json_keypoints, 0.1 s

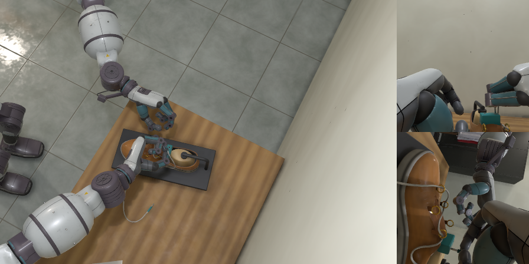R 824 -56 143, 85 35 -40, -36 93 5, 0, tips 24 46 134, 28 66 136, 9 56 78. L 792 23 113, 55 -61 -57, -79 -16 -59, 3, tips 24 -41 133, 27 -75 135, 8 -55 93. Base. Camera 935 -516 1613, -2 35 -94, 98 19 5
{"right": {"points": [722.3, -98.2, 190.4, 827.9, -65.7, 142.4, 820.7, -47.1, 143.4], "thumb": [24.2, 46.2, 133.7], "index": [27.6, 65.8, 136.2], "middle": [8.6, 55.6, 78.2]}, "left": {"points": [725.6, 96.7, 180.9, 782.7, 21.5, 105.8, 801.0, 25.3, 119.6], "thumb": [24.2, -41.4, 132.8], "index": [26.7, -75.2, 135.2], "middle": [8.5, -54.9, 93.0]}, "base": [0.0, 0.0, 0.000]}

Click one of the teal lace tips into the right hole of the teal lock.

{"right": {"points": [722.2, -97.2, 186.2, 827.9, -64.7, 138.4, 820.7, -46.1, 139.4], "thumb": [24.5, 50.3, 131.5], "index": [28.6, 60.8, 133.5], "middle": [8.6, 54.9, 78.9]}, "left": {"points": [725.7, 96.8, 180.9, 782.7, 21.6, 105.8, 801.1, 25.4, 119.7], "thumb": [24.2, -41.5, 132.7], "index": [26.7, -74.8, 134.9]}, "base": [-0.1, -0.1, 0.000]}
